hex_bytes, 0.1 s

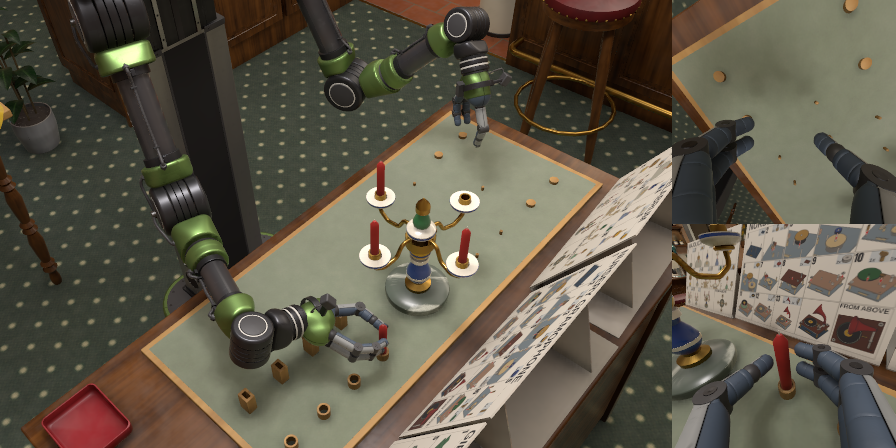R 35 1031 709, 95 31 -9, -10 1 -100, 23, tips 0 -20 146, 12 20 147, -12 20 147. L 264 967 1216, 0 100 0, 27 0 -96, 65, tips 0 41 145, 12 -40 146, -12 -40 147. Base. Camera 1112, -3 72 69, 100 4 0

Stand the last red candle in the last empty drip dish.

7F77FC801800800800E3E8008178008007E58008007E98008008008008008008007CA800800800800800800800800800800800800
